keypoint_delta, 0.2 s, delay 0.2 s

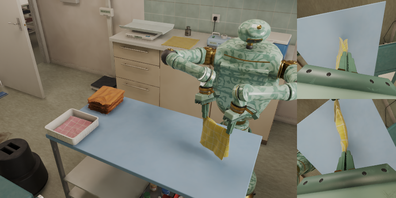R 280 780 1100, 2 97 -25, -78 -14 -61, 3. L 372 783 971, -14 99 -2, -79 -13 -61, 2. Base. Camera 1001, -1 52 85, 100 2 0

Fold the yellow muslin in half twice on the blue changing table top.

R482503481498499500509500501 L507503502502500493491500492 B500500500
